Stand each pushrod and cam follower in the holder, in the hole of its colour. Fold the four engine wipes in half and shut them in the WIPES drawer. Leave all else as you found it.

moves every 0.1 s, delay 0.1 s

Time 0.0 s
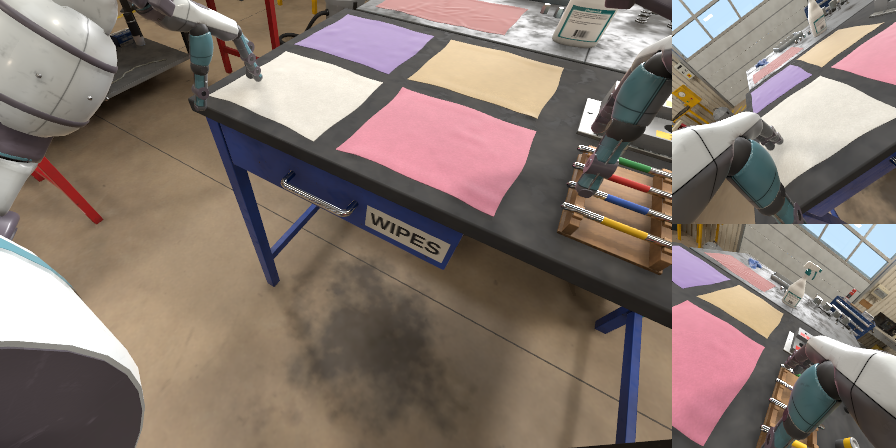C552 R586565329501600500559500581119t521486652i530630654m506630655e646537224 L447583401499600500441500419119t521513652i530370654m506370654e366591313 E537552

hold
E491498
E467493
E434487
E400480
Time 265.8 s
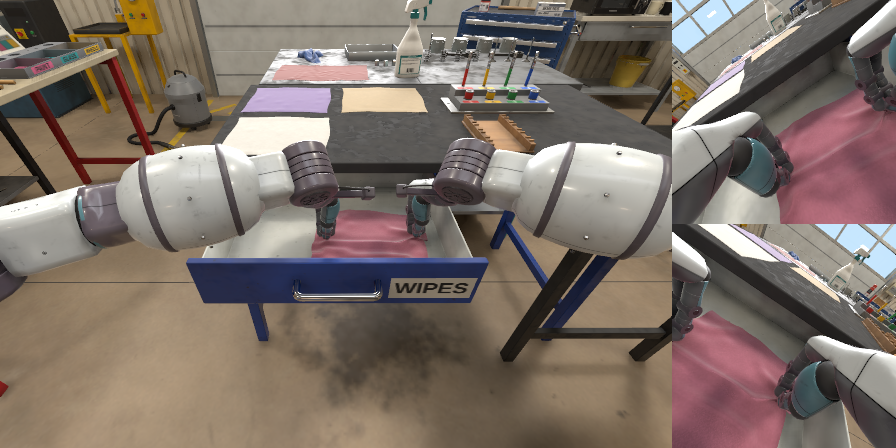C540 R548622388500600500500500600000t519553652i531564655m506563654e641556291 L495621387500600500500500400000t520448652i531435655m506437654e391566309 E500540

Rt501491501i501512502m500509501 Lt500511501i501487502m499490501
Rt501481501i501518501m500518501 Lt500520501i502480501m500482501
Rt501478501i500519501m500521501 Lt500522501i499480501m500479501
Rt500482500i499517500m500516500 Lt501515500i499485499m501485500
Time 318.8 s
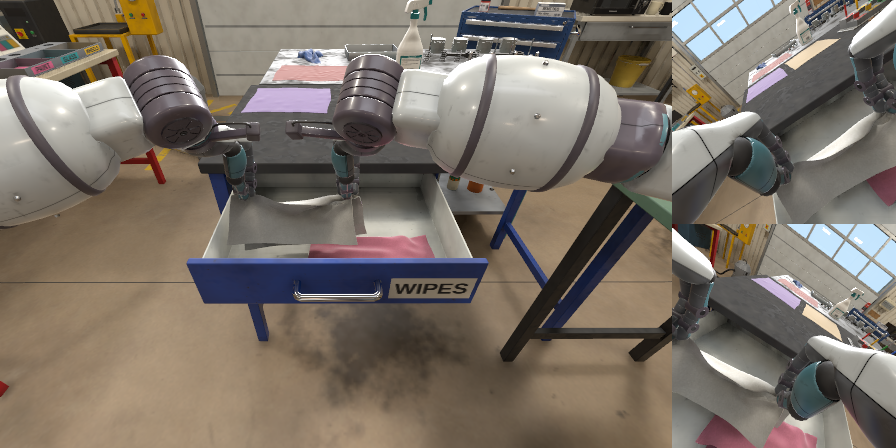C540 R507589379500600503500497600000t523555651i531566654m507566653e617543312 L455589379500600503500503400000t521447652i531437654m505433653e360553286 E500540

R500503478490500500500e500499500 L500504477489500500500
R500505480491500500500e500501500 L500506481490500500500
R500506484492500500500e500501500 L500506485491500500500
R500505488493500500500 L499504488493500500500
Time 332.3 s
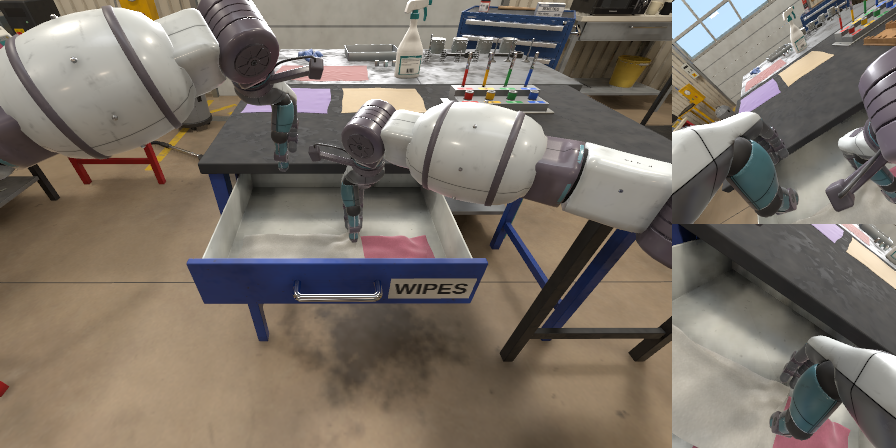C540 R511620387500594466500534594052t521522653i530594654m506594655e608555316 L475575394501600500500500400054t521479653i530405655m506405654e380545306 E500540

R508476503505500501500 L500500502
R511469503506500501500e514484495 L500500503500500501500
R514464502507500500500e517481493 L500500504
R515462502509500500500e517482492 L501500505
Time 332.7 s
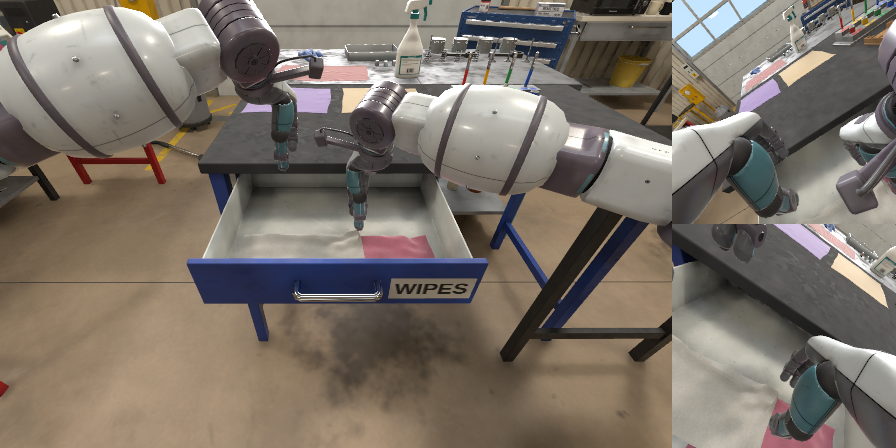C540 R514609389499596473500527596056t521520653i530596654m506596655e612550314 L475575395500600500500500400055t521480653i530404655m506404654e381545306 E500540

R516462503509500500500e517483491 L500500506
R515463505509500500500e514484492 L500500507
R515466513508500500500e510486494 L500500512
R515468522507500500500 L500500517
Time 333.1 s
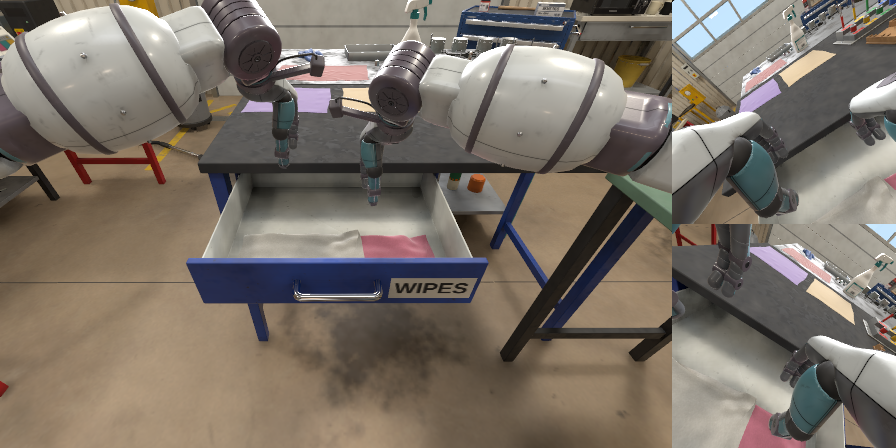C540 R521593391500599486500514599056t521520653i530596654m506596655e620543310 L475575398500600500500500400055t521480653i530404655m506404654e382545307 E500540

R514472529506500500500 L500501522
R514475534506500500500 L500500526
R511481537505500500500e492491505 L501501530e515497509
R508487539504500500500e486492508 L501501534e518496511
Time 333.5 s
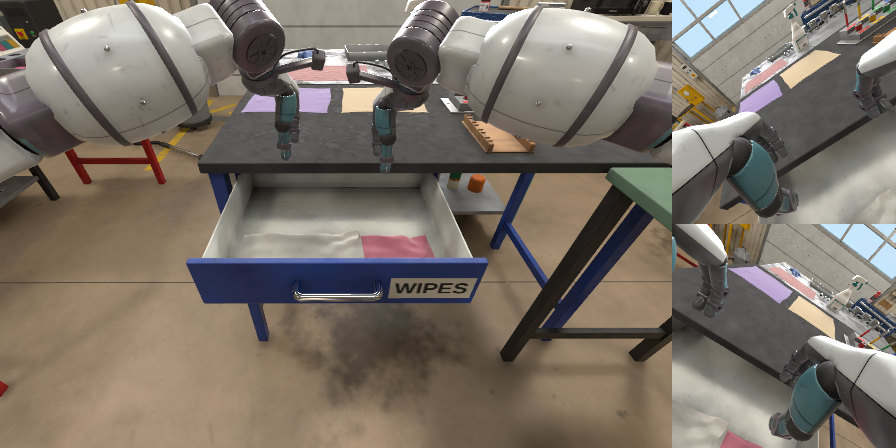C540 R527580403499600496499504600056t521520653i530596654m506596655e621538310 L475575407500600499500499400055t521480653i530404655m506404654e387545310 E500540

R504494543e480497512 L500501539e522498512
R501499546e474500515 L500502542e525498513
R500503547e470501516 L501503544e528498514
R500503547e468500516 L500503544e530498513
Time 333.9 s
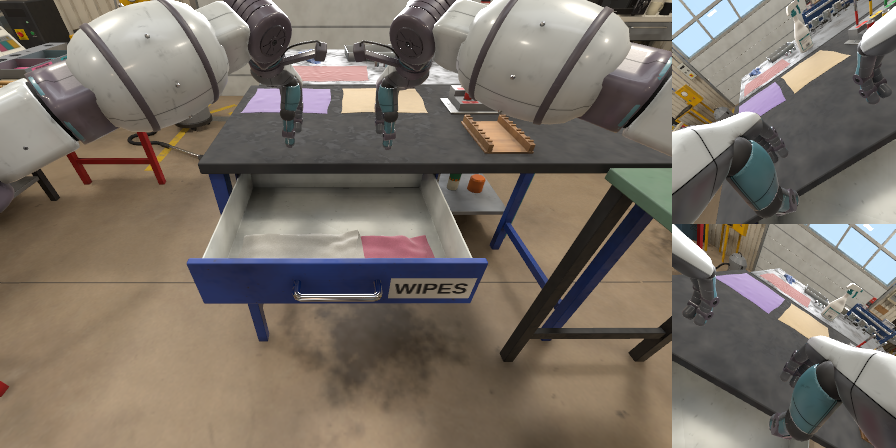C540 R529576422499600498499502600056t521520653i530596654m506596655e612536315 L475576423500600499500499400055t521480653i530404655m506404654e397544316 E500540

R500502546 L500503544e533497513
R500501544 L501502542e535495513
R500502538 L501502536
R500503531 L500501529
